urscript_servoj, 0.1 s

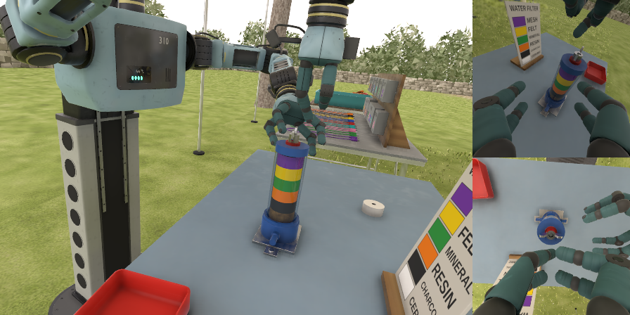R joints 117 5 -112 54 -57 91 117, 561 -44 247, 0 0 -100, -28 96 0, 0, tips 1 1 132, 19 13 106, -19 13 106, -19 -13 106. L joints 93 59 -103 121 -118 20 -49, 516 47 174, 52 -71 -48, -71 -67 22, 76, tips 19 46 131, 19 -46 131, -19 -46 131, -19 46 131. Torso joints 625. Base. Camera 707 -521 320, -48 81 -32, 84 54 9
servoj([2.0363, 0.0947, -1.9610, 0.9375, -1.0025, 1.5918, 2.0429]) # right
rq_move(255) # right
set_thumb([0.001, 0.001, 0.132]) # right
set_index([0.019, 0.013, 0.106]) # right
set_middle([-0.019, 0.013, 0.106]) # right
set_ring([-0.019, -0.013, 0.106]) # right
servoj([1.6177, 1.0221, -1.7978, 2.1138, -2.0576, 0.3559, -0.8578]) # left
rq_move(82) # left
set_thumb([0.019, 0.046, 0.131]) # left
set_index([0.019, -0.046, 0.131]) # left
set_middle([-0.019, -0.046, 0.131]) # left
set_ring([-0.019, 0.046, 0.131]) # left
set_torso([0.625])
set_base([0.000, 0.000, 0.0000])

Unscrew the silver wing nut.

servoj([2.0354, 0.0936, -1.9612, 0.9363, -1.0026, 1.5916, 2.0429]) # right
set_thumb([0.001, 0.001, 0.133]) # right
set_index([0.019, 0.013, 0.105]) # right
servoj([1.5069, 1.0270, -1.7968, 2.0623, -2.1858, 0.1072, -0.9281]) # left
